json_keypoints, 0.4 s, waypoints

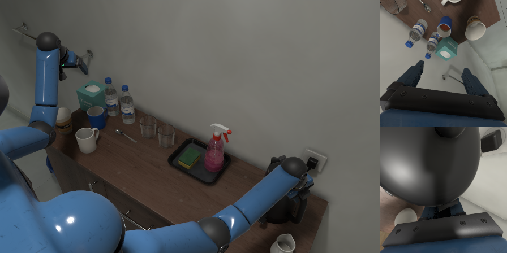R 745 -458 168, 41 -19 -89, 77 -45 45, 28. L 634 526 365, 48 27 -84, -57 82 -6, 94. Camera -27 -468 1059, 63 39 -67, 55 -83 4
{"right": {"points": [695.7, -435.5, 275.0, 726.3, -447.5, 157.1, 763.6, -469.3, 178.9]}, "left": {"points": [577.1, 494.1, 465.6, 601.9, 573.3, 361.8, 666.7, 479.7, 368.6]}}

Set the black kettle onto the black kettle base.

{"right": {"points": [700.0, -431.0, 272.0, 741.1, -448.4, 160.1, 756.7, -457.6, 169.1]}, "left": {"points": [577.5, 495.1, 465.2, 602.2, 574.2, 361.4, 667.0, 480.6, 368.2]}}
